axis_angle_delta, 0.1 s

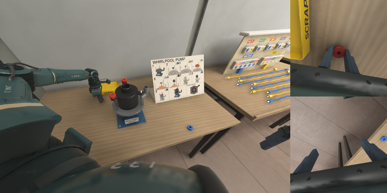R 382 -279 205, 0 0 -100, 0 100 0, 110. L 407 575 18, -1 1 -100, -72 -69 0, 28. Base. Head 29 41. Camera 103 40 506, 66 36 -66, 48 -88 0

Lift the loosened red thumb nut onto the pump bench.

right position: 0.0 0.0 0.0
left position: 0.1 -0.1 -0.1; rotation: -0.41 0.04 0.91 0.1; gripper: 4.4
base: 0.0 0.0 0.0
